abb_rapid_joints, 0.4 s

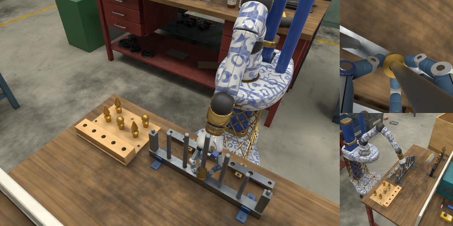R joints -10 38 -3 104 -3 12 103, 628 63 56, 43 1 -90, -4 -100 -3, 30, tips 0 -27 147, 19 11 147, -18 8 146. Torso joints 486. Base. Camera 1081 213 777, -61 -38 -69, -53 85 0
MoveAbsJ [-9.9,38.2,-3.3,104.1,-2.6,12.1,102.7], vmax, fine, tool0;
g_MoveTo 30.3;
Set_thumb [0.0,-27.4,146.9];
Set_index [19.4,11.1,146.8];
Set_middle [-17.8,8.4,146.2];
Set_torso [485.8];
Set_base [0.0,0.0,0.0];

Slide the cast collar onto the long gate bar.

g_MoveTo 36.6;
Set_thumb [0.0,-31.2,147.2];
Set_index [22.8,12.8,147.2];
Set_middle [-20.0,9.5,146.3];
Set_base [0.0,-0.1,0.0];
